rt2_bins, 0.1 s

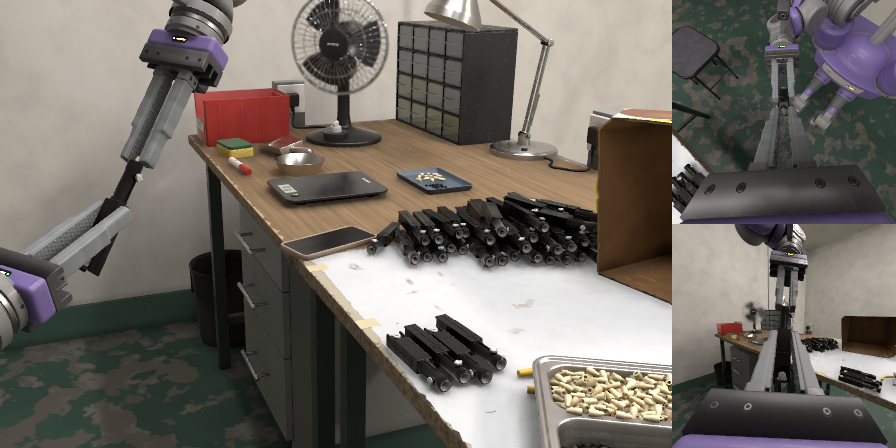R 352 -85 944, 72 65 25, 69 -72 -7, 19. L 393 -50 998, -50 -40 -77, -71 70 9, 12. Camera 322 -815 1172, 33 89 -32, 94 -35 0

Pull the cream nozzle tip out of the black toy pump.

0 128 128 128 128 128 128 254 128 128 128 129 128 128 255
